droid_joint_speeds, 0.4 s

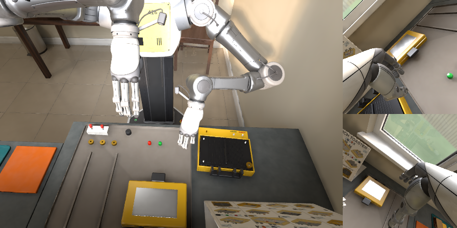R joints 106 40 -67 98 -104 94 -100, 561 38 442, 0 0 -100, 100 0 0, 104, tips 9 -10 133, 25 112 135, 7 113 135, -11 113 131. L joints 28 56 -53 141 22 -82 64, 492 186 127, 1 0 -100, -97 25 0, 33, tips 15 -26 134, 25 -75 135, 7 -75 135, -11 -43 71. Torso joints 723. Base. Camera 949 150 836, -64 -3 -77, -4 100 0

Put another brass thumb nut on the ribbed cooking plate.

[0.00, 0.00, 0.00, 0.00, 0.00, 0.00, 0.00, 0.00, 0.000, 0.000, 0.000, 0.000, 0.000, 0.000, 0.000, 0.000, 0.000, 0.000, 0.000, 0.000, 0.35, -0.39, -0.30, -0.11, 0.13, 0.06, -0.38, 0.68, 0.000, 0.000, 0.000, 0.000, 0.000, 0.000, 0.000, 0.000, 0.000, 0.000, 0.000, 0.000, 0.000, 0.000, 0.000, 0.000]
